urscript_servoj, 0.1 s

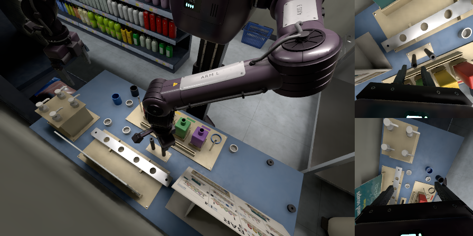R joints 129 54 -137 107 -70 17 -154, 465 -312 300, 0 0 -100, -93 -36 0, 110. L joints 89 17 -118 86 -62 1 -51, 476 67 127, 0 0 -100, -51 -86 0, 38. Torso joints 892. Base. Camera 677 227 719, -48 -25 -84, -53 85 4
servoj([2.2594, 0.9446, -2.3946, 1.8712, -1.2251, 0.2927, -2.6902]) # right
rq_move(0) # right
servoj([1.5620, 0.2946, -2.0642, 1.5082, -1.0755, 0.0186, -0.8851]) # left
rq_move(167) # left
set_torso([0.892])
set_base([0.000, 0.000, 0.0000])

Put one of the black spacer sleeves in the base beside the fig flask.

servoj([2.2589, 0.9438, -2.3943, 1.8711, -1.2251, 0.2929, -2.6897]) # right
servoj([1.5601, 0.2944, -2.0633, 1.5056, -1.0766, 0.0184, -0.8777]) # left
set_base([0.000, 0.000, 0.0003])
